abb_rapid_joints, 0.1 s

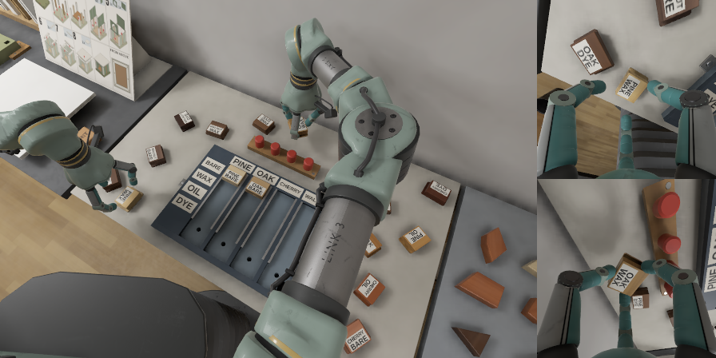R joints 92 30 -104 54 -110 96 69, 641 -288 70, 0 -1 -100, -28 96 -1, 46, tips 0 -26 145, 31 15 147, -30 14 146. L joints 80 39 -87 118 -134 110 -11, 426 153 59, 0 0 -100, 58 -82 0, 67, tips 0 42 147, 36 -21 147, -36 -21 147. Torso joints 387. Base. Camera 163 -249 655, 46 5 -88, 7 -100 -2
T_ROB_R: MoveAbsJ [91.7,29.5,-104.2,54.5,-110.4,95.9,68.6], vmax, fine, tool0;
T_ROB_R: g_MoveTo 45.7;
T_ROB_R: Set_thumb [0.0,-25.6,145.0];
T_ROB_R: Set_index [30.5,14.6,146.5];
T_ROB_R: Set_middle [-30.1,13.9,146.4];
T_ROB_L: MoveAbsJ [80.0,38.6,-87.2,118.2,-134.3,110.1,-10.9], vmax, fine, tool0;
T_ROB_L: g_MoveTo 66.9;
T_ROB_L: Set_thumb [0.0,41.8,146.7];
T_ROB_L: Set_index [35.7,-20.7,146.7];
T_ROB_L: Set_middle [-35.7,-20.7,146.7];
Set_torso [386.5];
Set_base [0.0,0.0,0.0];

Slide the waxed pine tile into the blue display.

T_ROB_R: MoveAbsJ [95.5,34.1,-106.1,69.8,-110.5,95.7,52.5], vmax, fine, tool0;
T_ROB_R: g_MoveTo 30.9;
T_ROB_R: Set_thumb [0.0,-19.7,142.9];
T_ROB_R: Set_index [13.7,8.7,141.5];
T_ROB_R: Set_middle [-13.2,8.3,141.4];
T_ROB_L: MoveAbsJ [80.0,38.6,-87.2,118.1,-134.3,110.1,-11.0], vmax, fine, tool0;
T_ROB_L: g_MoveTo 67.5;
T_ROB_L: Set_thumb [0.0,42.0,146.7];
T_ROB_L: Set_index [36.0,-20.9,146.8];
T_ROB_L: Set_middle [-36.0,-20.9,146.8];
Set_base [-0.1,-0.1,0.0];
